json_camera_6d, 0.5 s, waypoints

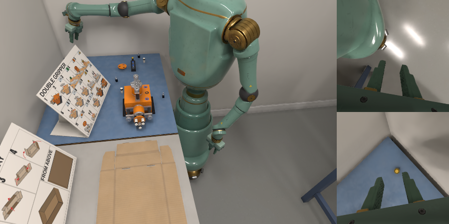R -617 -476 1371, -35 57 74, 37 -65 67, 37. L 292 254 1384, -3 70 71, 63 57 -53, 30. Base. Camera 1638, 3 -70 -71
{"right": {"position": [-0.617, -0.476, 1.371], "rotation": [-0.863, -0.505, -0.018, 0.365, -0.648, 0.669], "gripper": 0.037}, "left": {"position": [0.292, 0.254, 1.384], "rotation": [0.777, -0.432, 0.458, 0.629, 0.569, -0.530], "gripper": 0.030}, "base": [0.000, 0.000, 0.000]}

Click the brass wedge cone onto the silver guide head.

{"right": {"position": [-0.628, -0.375, 1.482], "rotation": [-0.848, -0.528, -0.047, 0.370, -0.653, 0.660], "gripper": 0.037}, "left": {"position": [0.292, 0.254, 1.384], "rotation": [0.777, -0.432, 0.458, 0.629, 0.569, -0.530], "gripper": 0.030}, "base": [0.000, 0.000, 0.000]}
